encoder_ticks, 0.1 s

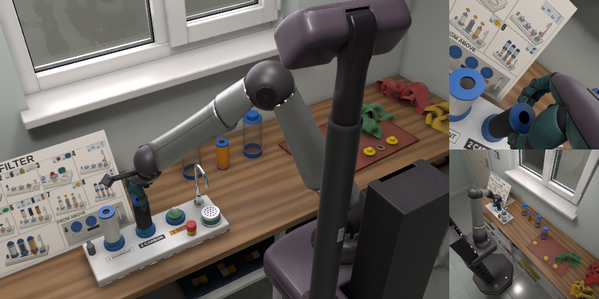R joints -44 31 6 97 -53 38 89, 473 359 958, -1 2 -100, 100 -1 -1, 46, tips 15 15 124, 24 76 125, 7 76 125, -10 43 56, -22 42 51. Torso joints 666. Base. Camera -507 595 1868, 70 -37 -61, -49 -87 -4
1549,2398,2118,3157,1446,2479,3057,46,15,15,124,24,76,125,7,76,125,-10,43,56,-22,42,51,666,0,0,2048

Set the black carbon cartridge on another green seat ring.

1549,2398,2118,3156,1446,2479,3056,57,15,10,124,24,82,125,7,83,125,-10,42,60,-22,41,55,666,0,0,2048
